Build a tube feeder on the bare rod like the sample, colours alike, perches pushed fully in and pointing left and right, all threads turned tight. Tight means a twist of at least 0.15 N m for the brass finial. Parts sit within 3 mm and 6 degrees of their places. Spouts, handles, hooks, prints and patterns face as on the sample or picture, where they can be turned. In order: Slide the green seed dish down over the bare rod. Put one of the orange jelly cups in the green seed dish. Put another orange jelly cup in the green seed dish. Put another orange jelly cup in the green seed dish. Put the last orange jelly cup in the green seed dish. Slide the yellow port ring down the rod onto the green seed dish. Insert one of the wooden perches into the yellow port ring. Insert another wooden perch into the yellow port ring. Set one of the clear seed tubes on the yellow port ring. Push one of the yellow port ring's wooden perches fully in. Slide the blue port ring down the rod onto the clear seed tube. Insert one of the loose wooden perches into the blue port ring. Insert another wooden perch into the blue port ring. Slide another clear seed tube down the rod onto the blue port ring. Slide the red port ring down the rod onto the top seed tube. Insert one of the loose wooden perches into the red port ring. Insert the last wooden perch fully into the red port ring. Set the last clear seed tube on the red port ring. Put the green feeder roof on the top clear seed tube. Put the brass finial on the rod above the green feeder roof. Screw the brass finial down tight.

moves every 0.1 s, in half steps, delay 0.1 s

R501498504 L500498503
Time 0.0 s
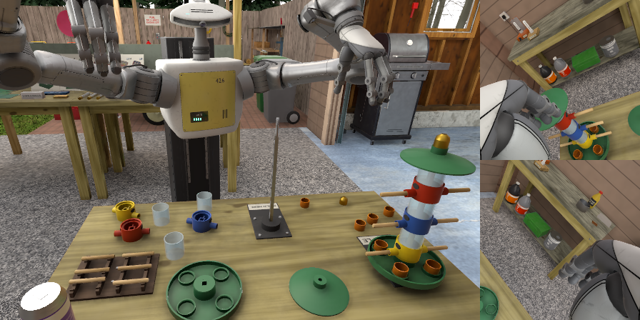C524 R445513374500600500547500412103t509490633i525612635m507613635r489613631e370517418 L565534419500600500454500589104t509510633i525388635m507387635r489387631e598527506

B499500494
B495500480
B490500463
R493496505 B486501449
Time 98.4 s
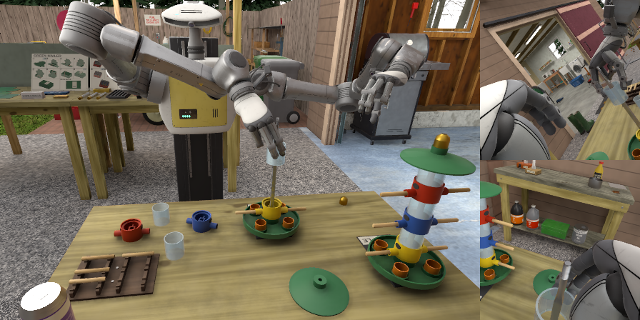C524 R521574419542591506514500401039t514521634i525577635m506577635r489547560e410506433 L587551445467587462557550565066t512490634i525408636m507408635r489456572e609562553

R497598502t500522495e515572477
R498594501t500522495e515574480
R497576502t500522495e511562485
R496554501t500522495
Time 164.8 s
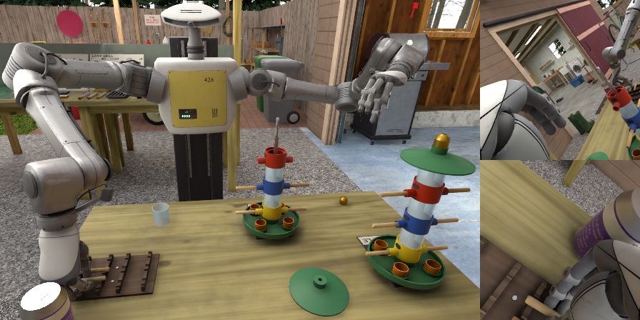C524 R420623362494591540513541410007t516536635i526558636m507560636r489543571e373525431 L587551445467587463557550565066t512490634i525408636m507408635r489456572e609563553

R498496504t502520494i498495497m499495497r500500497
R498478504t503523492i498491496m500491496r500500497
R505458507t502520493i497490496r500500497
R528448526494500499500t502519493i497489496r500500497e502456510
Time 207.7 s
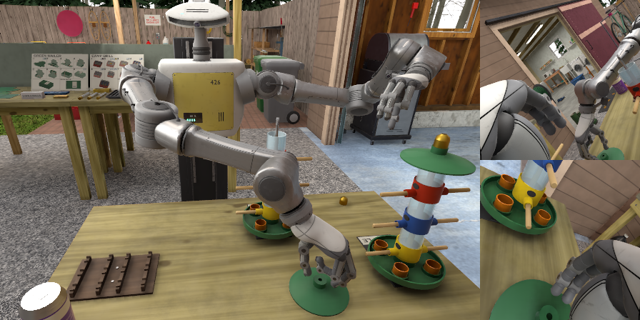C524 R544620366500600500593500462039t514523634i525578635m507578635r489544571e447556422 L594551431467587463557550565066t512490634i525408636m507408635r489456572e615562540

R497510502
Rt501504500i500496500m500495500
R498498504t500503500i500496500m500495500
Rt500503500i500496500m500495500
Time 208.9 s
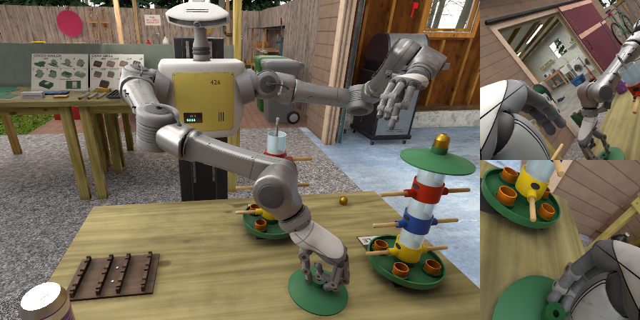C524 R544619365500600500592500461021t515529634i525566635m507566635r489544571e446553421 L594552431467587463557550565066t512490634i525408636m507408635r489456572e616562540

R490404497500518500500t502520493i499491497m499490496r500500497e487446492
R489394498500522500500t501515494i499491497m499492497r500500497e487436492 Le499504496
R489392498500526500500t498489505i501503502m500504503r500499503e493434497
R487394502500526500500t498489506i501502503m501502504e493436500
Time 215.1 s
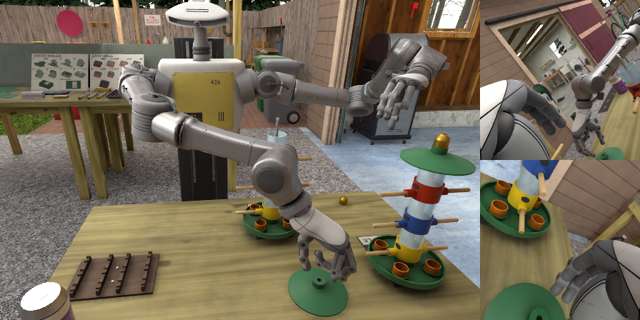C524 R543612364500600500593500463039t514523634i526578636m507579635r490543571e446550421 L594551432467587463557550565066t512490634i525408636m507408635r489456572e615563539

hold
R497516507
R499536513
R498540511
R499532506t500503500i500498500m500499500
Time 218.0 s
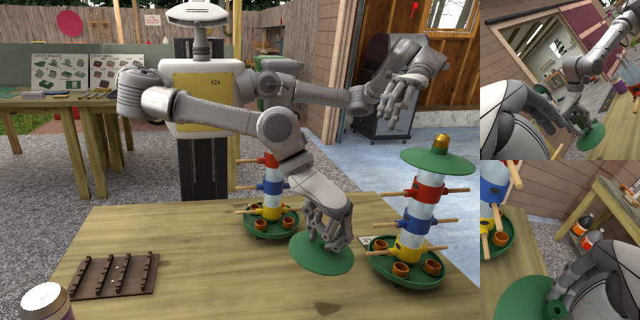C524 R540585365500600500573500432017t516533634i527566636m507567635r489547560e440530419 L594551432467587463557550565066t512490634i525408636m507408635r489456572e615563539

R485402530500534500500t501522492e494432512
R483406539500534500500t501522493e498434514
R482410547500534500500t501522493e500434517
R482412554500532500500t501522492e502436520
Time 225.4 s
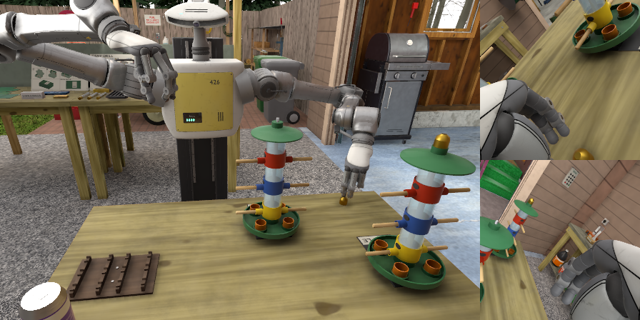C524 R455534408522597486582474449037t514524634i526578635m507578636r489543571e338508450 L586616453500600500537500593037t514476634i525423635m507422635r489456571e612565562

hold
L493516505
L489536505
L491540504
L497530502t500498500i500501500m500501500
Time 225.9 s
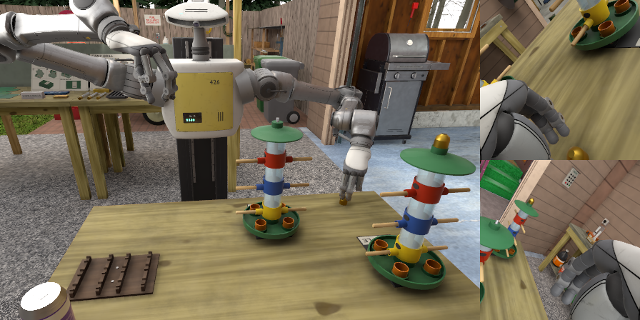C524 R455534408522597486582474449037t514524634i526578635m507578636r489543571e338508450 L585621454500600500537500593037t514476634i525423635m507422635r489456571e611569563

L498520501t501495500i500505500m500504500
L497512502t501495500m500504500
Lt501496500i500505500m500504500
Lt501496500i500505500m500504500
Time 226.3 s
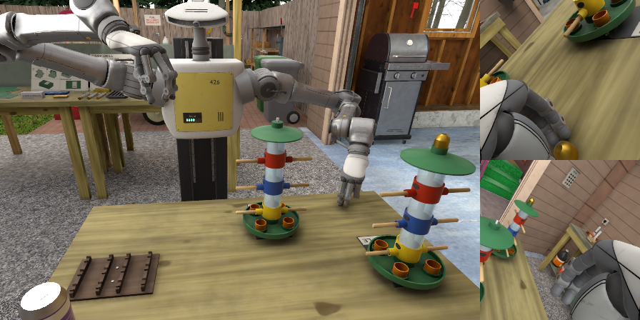C524 R455534408522597486582474449037t514524634i526578635m507578636r489543571e338508450 L584625454500600500537500593029t515471634i525427635m507426635r489456571e610572563

Lt501496500i500505500m500504500
Lt501496500i500505500m500504500
Lt501496500i500505500m500504500
Lt500501500i500501500m500504500
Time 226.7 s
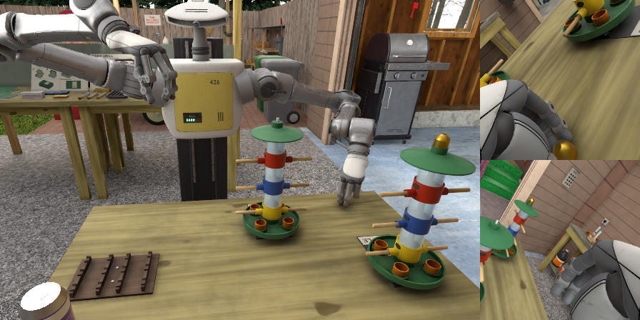C524 R455534408522597486582474449037t514524634i526578635m507578636r489543571e338508450 L584625454500600500537500593020t516468634i526432636m507431635r489456571e610571563

L498494501m500505500
L496470498t501494499i499504499m500501500
L494442492t502484496i499508498m500503498r500500497
L490420483t502481495i499509498m500504497
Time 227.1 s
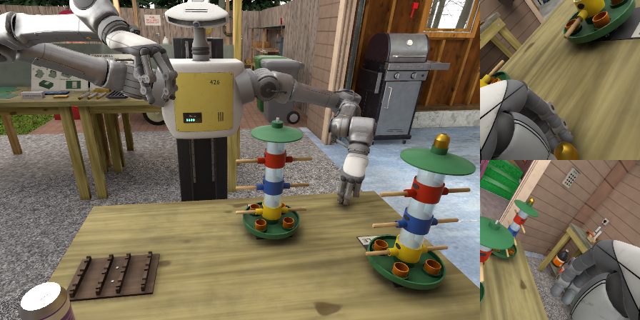C524 R455534408522597486582474449037t514524634i526578635m507578636r489543571e338508450 L584619453500600500537500593018t516467634i526434636m507433635r489456571e612568562

L487406475t502483495i499509497m499506497r500500497
L485400472t502482494i498510496m499508496r500500497
L482400471t502480493i498511496m499509496r500500497
L479404471t502479493i498512496r500500497
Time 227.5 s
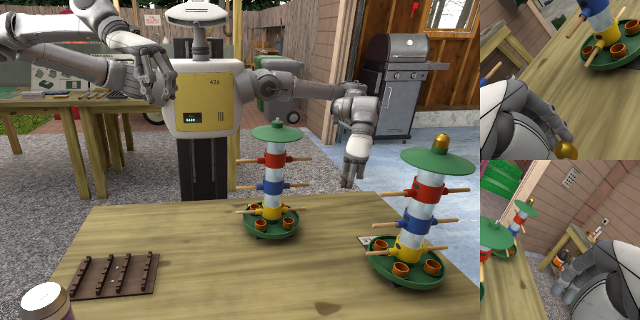C524 R455534408522597486582474449037t514524634i526578635m507578636r489543571e338508450 L581599447500600500537500593016t516465634i526434635m506434634r489456566e615556554

L474406470t502480493r500499497e509456447
L468410469t502480493i497512496r500499497e510466444
L461416466t502480493r500499497
L453420465t501481493r500499497
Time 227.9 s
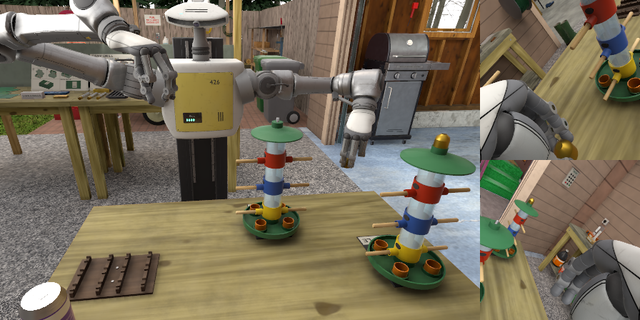C524 R455534408522597486582474449037t514524634i526578635m507578636r489543571e338508450 L575582440500600500537500593015t516465634i526434636m506434634r489455563e616547542

L445424463t501481493
L439428462t501481493r500499499
L435430460t501481493
L431430458t501481493i497513495
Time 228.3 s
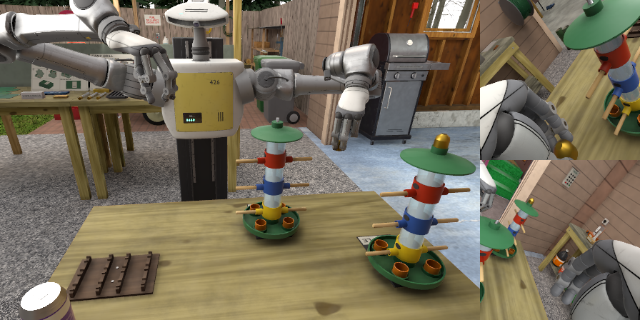C524 R455534408522597486582474449037t514524634i526578635m507578636r489543571e338508450 L563566432500600501537499593015t516465634i526434636m506434634r489454560e616546523

L431430458t501481494
L430430459497500500500t501481494
L431432461t501480494i498513496
L432434462t501480493m501507497
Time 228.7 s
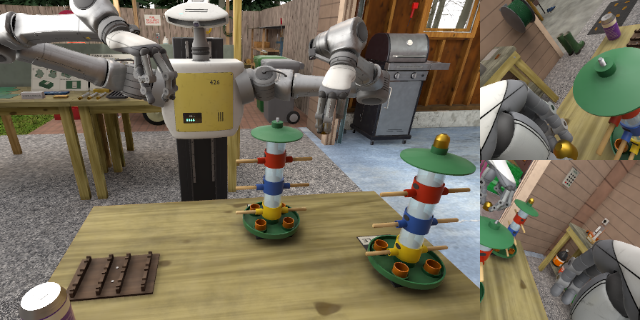C524 R455534408522597486582474449037t514524634i526578635m507578636r489543571e338508451 L548551423500600500537500593015t516465634i526434635m506435634r489454560e610543500

L431440465t501480493
L430454481t501480493
L432470497t501480493
L435486512t501480493
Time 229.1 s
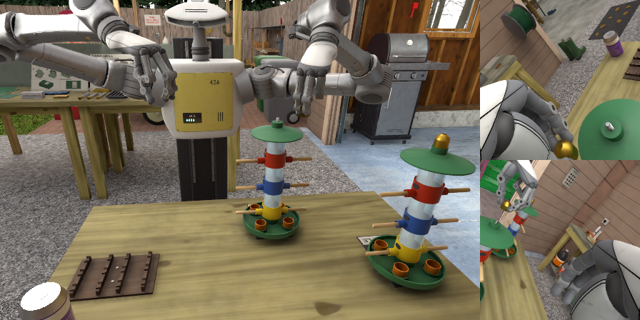C524 R455534408522597486582474449037t514524634i526578635m507578636r489543571e338508451 L532540417501600500537500593015t516465634i527434636m507434634r489454560e602537484

L439500521t501480493
L458514520t501480493
L479520512t501480493
L493516505t501480493
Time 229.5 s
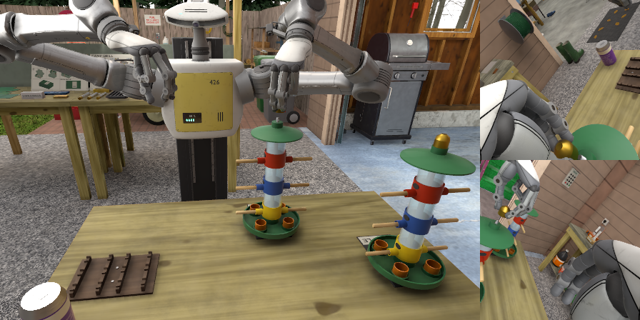C524 R455534408522597486582474449037t514524634i526578635m507578636r489543571e338508451 L522542420501600500537500593015t516465634i527434636m507434634r489454560e599537479

Lt501480493
Lt501480493
Lt501480493
Lt501480493i497513495
Lt501480493
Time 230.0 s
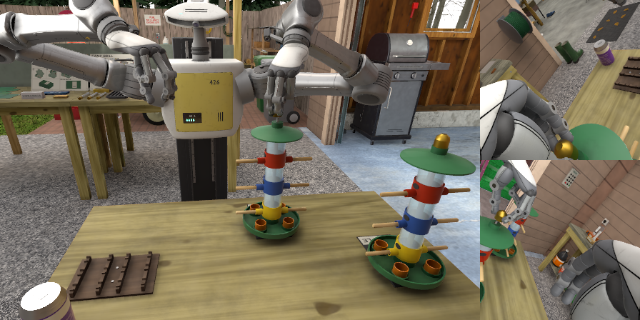C524 R455534408522597486582474449037t514524634i526578635m507578636r489543571e338508451 L522543420500600500537500593015t516465634i527434636m507434634r489454560e599538479

Lt501480493
L502498503t501480493
Lt501480494m500507498
Lt501480494
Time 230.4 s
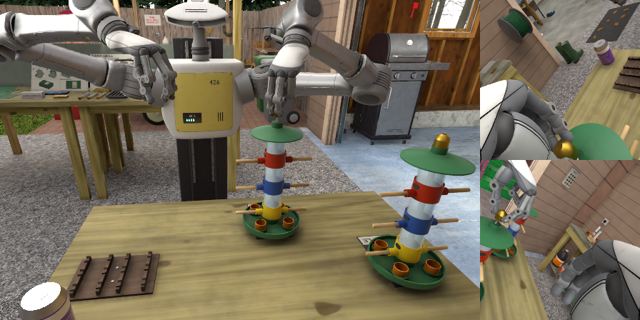C524 R455534408522597486582474449037t514524634i526578635m507578636r489543571e338508451 L522543420500600500537500593015t516465634i527434635m507434634r489454560e599538480

Lt501480493
Lt501480493
L500500503t501480493
Lt501481493m499506497
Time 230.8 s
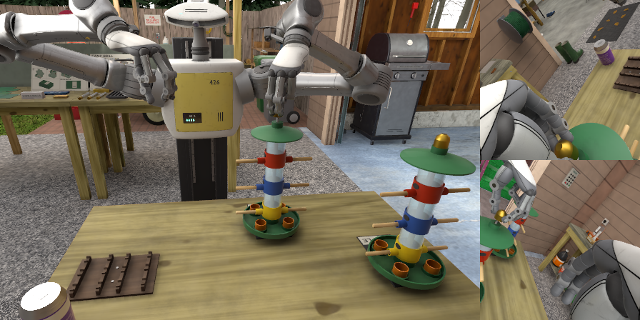C524 R455534408522597486582474449037t514524634i526578635m507578636r489543571e338508451 L522543420500600500537500593015t516465634i527434635m507434635r489454560e600538480

L501502504t501481493
L501508504t501481493m500506497
L500510503t501481494
L500508503t501481494
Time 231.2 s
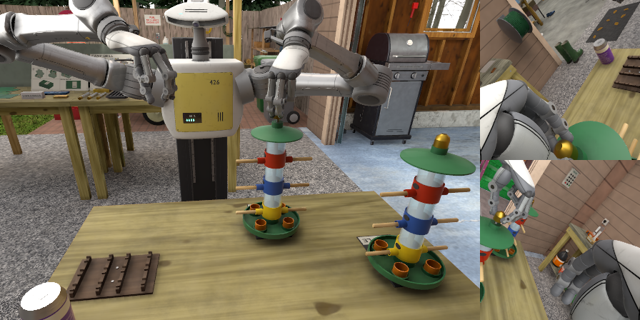C524 R455534408522597486582474449037t514524634i526578635m507578636r489543571e338508451 L522545420500600500537500593015t516465634i527434635m507434634r489454560e600539480

L500506503t501481494m500506498
L498504501500502500500t501481494
L497502502502508499500t501481494i497512496
L497502502502514499500t501481494
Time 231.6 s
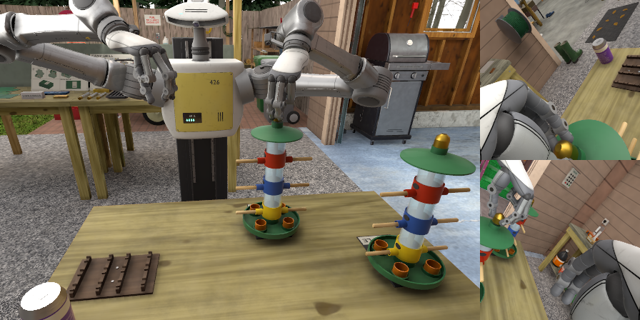C524 R455534408522597486582474450037t514524634i526578635m507578636r489543571e338508451 L522546420500600500541500591015t516466634i526435635m507434635r489454560e600540480

L497502502500538500500t501481494
L500502503500574500500t501481494e497534495
L500502503502600499500t501480493m500505498
L500502503503608500500t501481494
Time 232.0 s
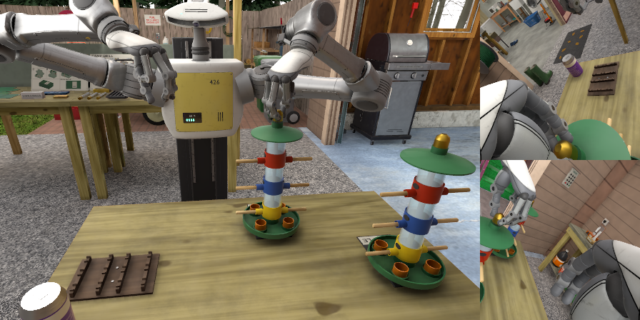C524 R455534408522597486582474449037t514524634i526578635m507578636r489543571e338507451 L522546420501600500578499563015t516466634i526435635m507434635r489454560e599544479

L500502503501608502500t501481494
L498502504500610500500t501481494
Re502504496 L498500504500586500500t500490497i499506498m500503499e456500448
L498500504502542499500t500499500i500499500m500501500
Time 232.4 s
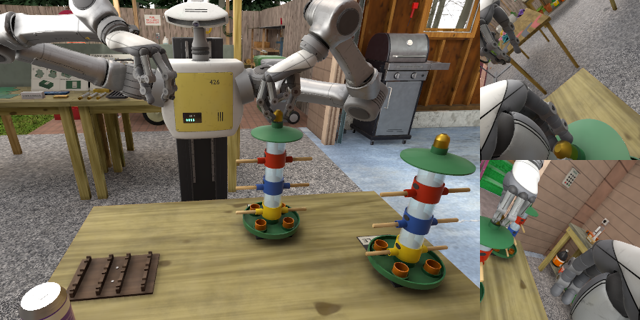C524 R455534408522597486582474449037t514524634i526578635m507578636r489543571e338508451 L522546420500600500600500493015t516466634i526435635m507434634r489454560e591547469

Lt500501500m500499500
L501498504i500499500
Li500499500m500499500
Lt500500499i500498500m500499500
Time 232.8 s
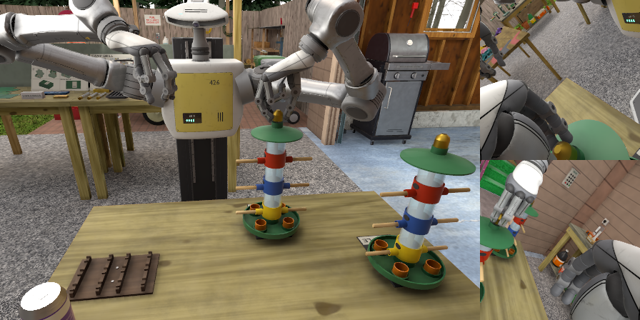C524 R455534408522597486582474449037t514524634i526578635m507578636r489543571e338508451 L522546420500600500599500488020t515469634i526433635m506432635r489454560e590546468

Lt499504500i500495500m500495500
Lt499508500i500491500m500490500r500502505
Lt498509500i500489500m500489500r500503507
Lt499506500m500493500r500502507
Lr500500505
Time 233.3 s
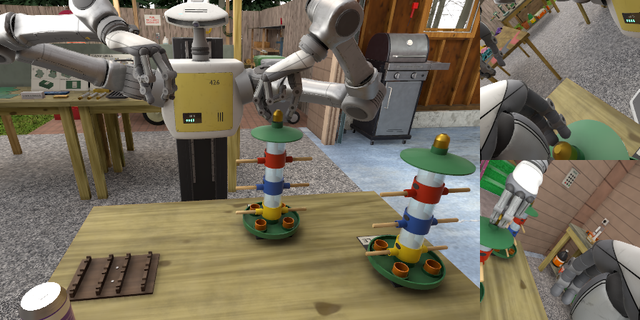C524 R455534408522597486582474449037t514524634i526578635m507578636r489543571e338508451 L522546420500600500599500488039t514477634i526423635m507422635r489457566e590546468

L497498502r500500504
L489500505
L480502507
L479502495
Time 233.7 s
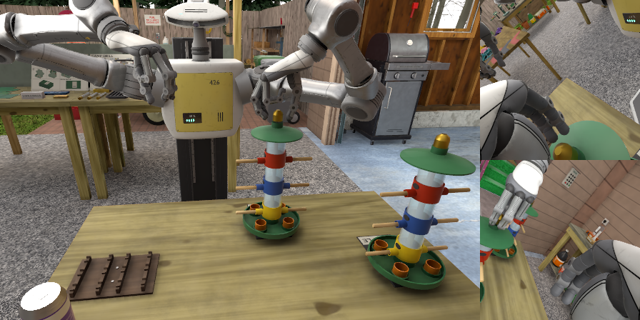C524 R455534408522597486582474449037t514524634i526578635m507578636r489543571e338508451 L520546420501600500599499488042t514478634i526421635m507420635r489457571e589546467

L480500482
L474498484
L468498493t501497499
R500498503 L466498507t501495499
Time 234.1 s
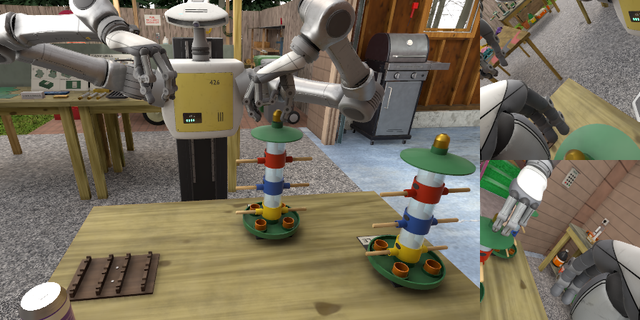C524 R455534408522597486582474449037t514524634i526578635m507578636r489543571e338508450 L515547417501600500599500489045t513482634i526421635m507420635r489457571e586546463

L469498522
L479498537t501492499
L495498545t501495500
L518500539
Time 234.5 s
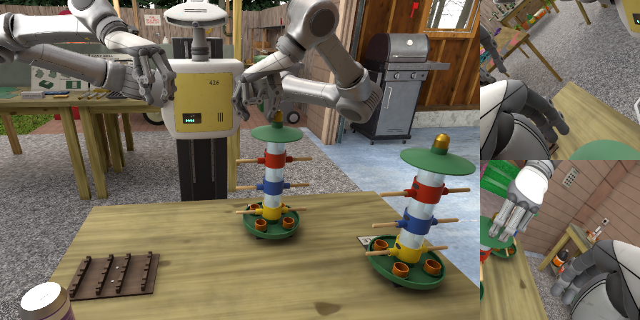C524 R455534408522597486582474449037t514524634i526578635m507578636r489543571e338508451 L509546421501600500599499488038t514475633i526421635m507420635r489457571e586546463

L530500525t500502500
L534500510501500502500t499503500
L532500497t499504500
L528500485t499507501
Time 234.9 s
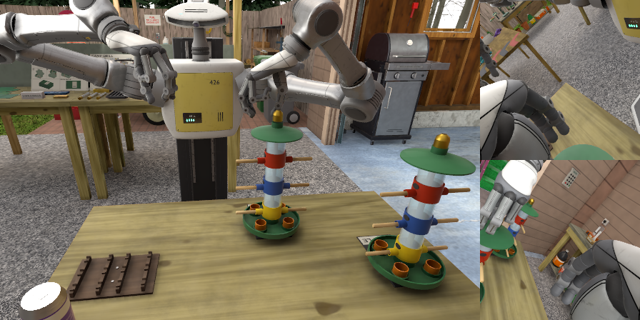C524 R455534408522597486582474450037t514524634i526578635m507578636r489543571e338508450 L516546426500600500599500488036t515472633i526421635m507420635r489457571e590547468

L522500475t499508501
L509500467t499506501
L493500469
L479498478t500499500
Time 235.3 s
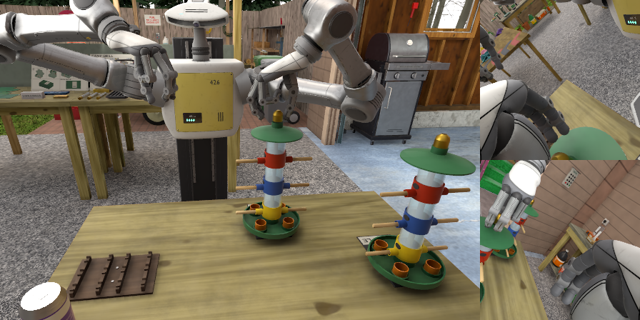C524 R455534408522597486582474449037t514524634i526578635m507578636r489543571e338508450 L519547420500600500599500488044t513481634i526421635m507420635r489457571e588547466

L472496488t500497500
L468496500
L466500511t501495500
L472500527
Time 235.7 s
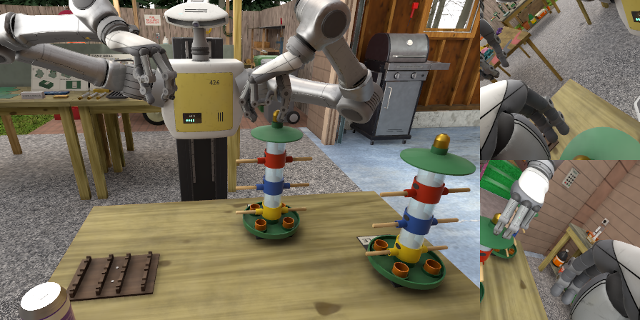C524 R455534408522597486582474449037t514524634i526578635m507578636r489543571e338508450 L513547417500600500599500488047t513483634i526421635m507420635r489457571e584546462

L483498542t501492499
L505498545
L523500535
L533502519t500502500
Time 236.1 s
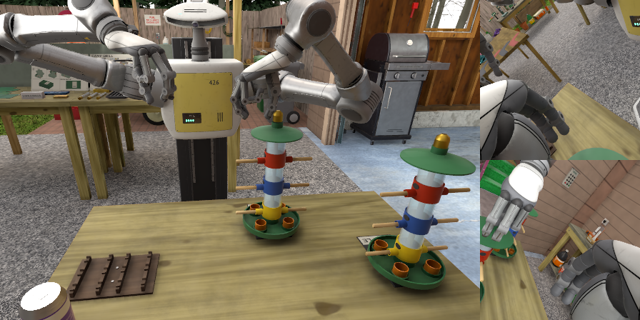C524 R455534408522596486582474450037t514524634i526578635m507578636r489543571e338508451 L511547424501600500599499488038t515474633i526420635m507420635r489457571e588547465

L535500505
L531500493t499505501
L526500482t499507501
L516498471t499508501
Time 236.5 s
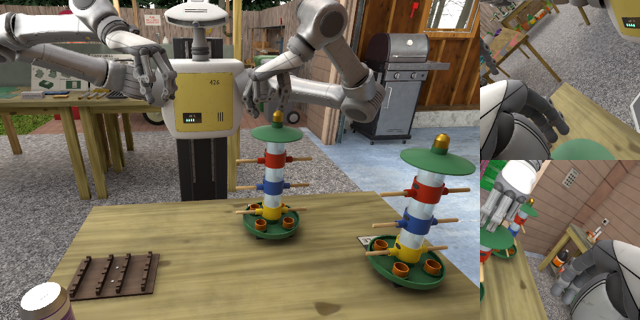C524 R455534408522597486582474450037t514524634i526578635m507578636r489543571e338508450 L518547424500600500599500489040t514476634i526420635m507420635r489457571e590548468

L503500466t499505501
L488500472
L476498480t500499500
L470496492t501497499
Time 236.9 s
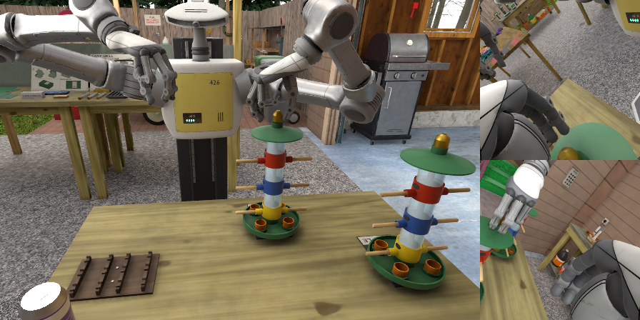C524 R455534408522597486582474449037t514524634i526578635m507578636r489543571e338508450 L517547417500600501599500488045t513481635i526420635m507420635r489457571e587547464

L466498504
L468498517t501495499
L476498532t501493499
L491498543t501493500
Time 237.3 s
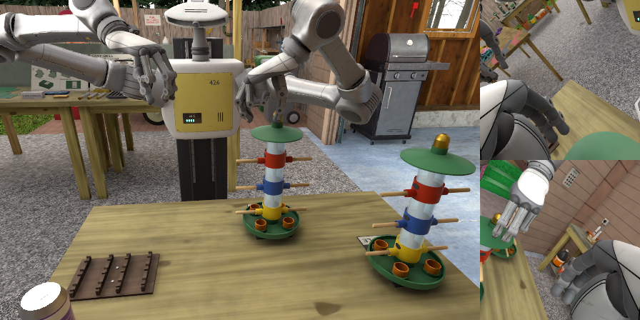C524 R455534407522597486582474449037t514524634i526578635m507578636r489543571e338508451 L511547418500600500599500488043t514480634i526420635m507420635r489457571e584547462

L511500544
L526500530t500501501
L536500516
L542500507t499503500
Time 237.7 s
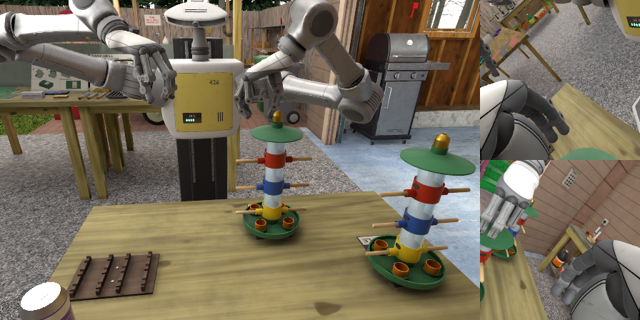C524 R455534408522597486582474450037t514524634i526578635m507578636r489543571e338508450 L514547426500600500599500488037t515473634i526420635m507420635r489457571e589548467

L543500499t499505500
L533500481
L520498466
L509496474
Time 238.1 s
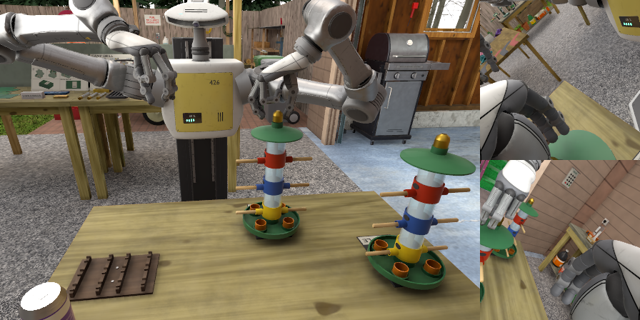C524 R455534408522597486582474449037t514524634i526578635m507578636r489543571e338508450 L521547423500600500599500488041t514478634i526420635m507420635r489457571e590548468

L504494488
hold
hold
hold
